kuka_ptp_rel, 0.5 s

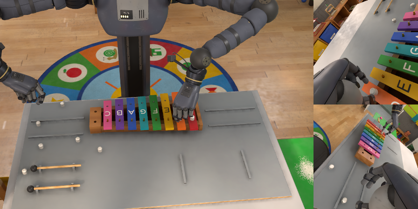R joints 76 76 -73 91 122 -81 -73, 464 -375 141, 0 0 -100, 6 100 0, 35, tips 15 22 124, 24 72 125, 6 72 125, -10 41 66, -22 39 60. L joints 99 51 -110 112 71 -46 37, 528 153 92, -5 2 -100, -83 55 5, 14, tips 15 -26 124, 15 -68 126, 7 -43 73, -10 -41 65, -21 -40 58. Torso joints 634. Camera 1476 -10 1104, -70 6 -71, 7 100 1

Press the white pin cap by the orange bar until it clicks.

R: PTP_REL {A1 0.10, A2 0.10, A3 0.06, A4 0.30, A5 -0.04, A6 0.00, A7 0.24}
R: GRIP(35.2)
L: PTP_REL {A1 0.68, A2 -5.28, A3 -1.16, A4 -7.56, A5 9.30, A6 -1.63, A7 -5.73}
L: GRIP(14.3)
L: SET_little({little_x -0.2, little_y 1.2, little_z 0.8})
